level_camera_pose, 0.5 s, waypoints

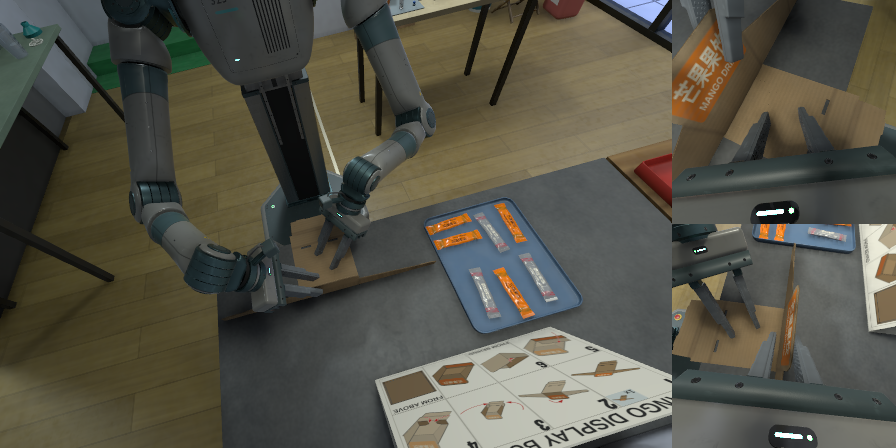R -123 667 247, 55 82 16, 24 3 -97, 28. L -106 744 352, -42 82 -40, -69 0 72, 50. Base. Camera 763, -9 85 52, 99 11 0
R469667312555582516524503403028 L473686338458582460431500572050 B500500500

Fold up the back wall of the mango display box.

R469667312555582516524503403000 L474687338459582460431500572050
